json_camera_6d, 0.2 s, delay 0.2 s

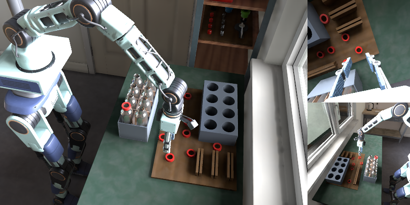R 58 150 1182, -2 66 75, -29 71 -64, 54. Base. Camera 1101, 1 -66 -75
{"arm": {"position": [0.058, 0.150, 1.182], "rotation": [0.956, 0.234, -0.177, -0.292, 0.713, -0.638], "gripper": 0.054}, "base": [0.000, 0.000, 0.000]}

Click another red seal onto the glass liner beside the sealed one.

{"arm": {"position": [0.066, 0.186, 1.213], "rotation": [0.956, 0.225, -0.186, -0.292, 0.711, -0.640], "gripper": 0.054}, "base": [0.000, 0.000, 0.000]}
